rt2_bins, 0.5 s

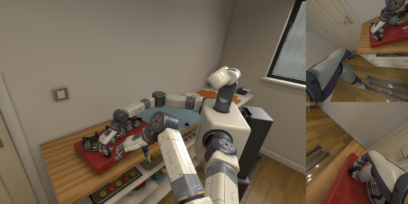R 624 125 102, 2 5 -100, 47 88 5, 9, tips 15 33 124, 24 57 126, 6 57 125, -10 43 56, -22 42 51. L 399 301 291, 0 0 -100, -100 0 0, 96, tips 15 12 123, 21 -106 124, 4 -106 125, -13 -107 122, -28 -104 102. Base. Camera 255 729 754, 18 -89 -42, -97 -22 6

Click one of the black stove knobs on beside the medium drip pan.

0 128 128 111 128 128 128 255 128 130 128 128 126 127 128 126 127 128 128 128 128 128 128 128 128 128 128 128 128 0 128 128 128 128 128 128 128 128 128 128 128 128 128 128 128 128 128 128
